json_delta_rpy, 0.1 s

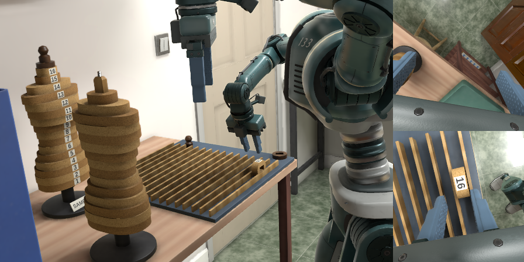R 255 -321 114, -18 -30 -94, -88 48 2, 33. L 316 327 469, 0 0 -100, 0 100 0, 110. Base. Camera 214 1140 654, 14 -94 -31, -99 -12 -8

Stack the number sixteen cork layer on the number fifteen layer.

{"right": {"position": {"x": -0.3, "y": 0.2, "z": -0.4}, "rotation": {"roll": 0.0, "pitch": -0.1, "yaw": 0.0}}}
